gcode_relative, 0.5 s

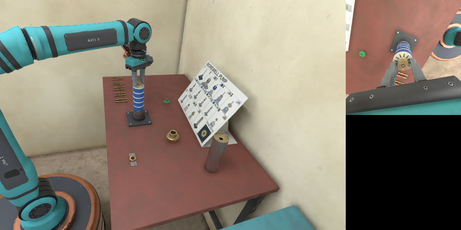R 471 333 219, 1 0 -100, -63 -78 0, 34. Camera 559 -475 624, 9 81 -58, 99 -4 11

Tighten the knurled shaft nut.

G91 G1 X0.1 Y-0.3 Z-0.5 A0.0 B0.0 C-5.3 S15.4
